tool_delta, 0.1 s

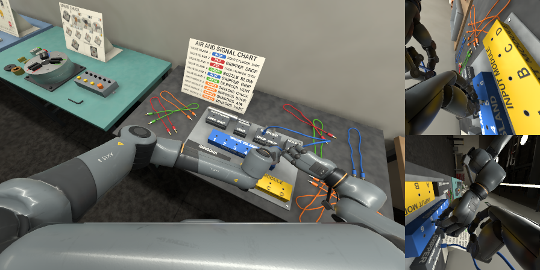R 326 529 269, -4 53 85, -90 -40 20, 0, tips 19 40 106, 25 61 114, 6 45 64, -14 43 56. L 251 620 300, -9 79 61, -100 -7 -5, 6, tips 19 -36 124, 25 -60 125, 6 -57 124, -15 -74 121. Base. Head 0 57. Camera 713, 0 84 54, 100 0 0

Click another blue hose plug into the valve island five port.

R504493499501501499500t499502498i499484491m500500500r500499501 L498504504502503497494t501482494i500505499m500512493r500500500 B500500500
